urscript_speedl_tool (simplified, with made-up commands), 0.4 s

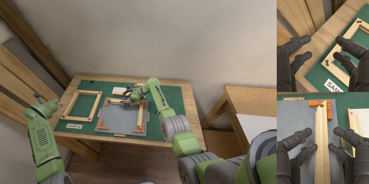R -97 706 529, -73 67 8, 11 0 99, 39, tips 18 -27 146, 18 27 147, -18 17 147, -18 -18 147. L -514 622 420, -40 68 61, 84 0 54, 44, tips 18 30 146, 18 -30 147, -18 -30 147, -18 30 147. Base. Head -10 49. Camera 767, 0 76 65, 100 0 0

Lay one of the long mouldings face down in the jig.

right: speedl(in_tool([-0.010, -0.001, 0.008, 0.00, 0.00, 0.00]), a=5)
right: rq_move(176)
right: set_thumb([0.000, 0.000, 0.000])
right: set_index([0.000, 0.000, 0.000])
right: set_middle([0.000, 0.000, 0.000])
right: set_ring([0.000, 0.000, 0.000])
left: speedl(in_tool([0.000, 0.000, 0.000, 0.00, 0.00, 0.00]), a=5)
left: rq_move(165)
left: set_thumb([0.000, 0.000, 0.000])
left: set_index([0.000, 0.000, 0.000])
left: set_middle([0.000, 0.000, 0.000])
left: set_ring([0.000, 0.000, 0.000])
set_base([0.000, 0.000, 0.000])
set_head([0.00, 0.00])
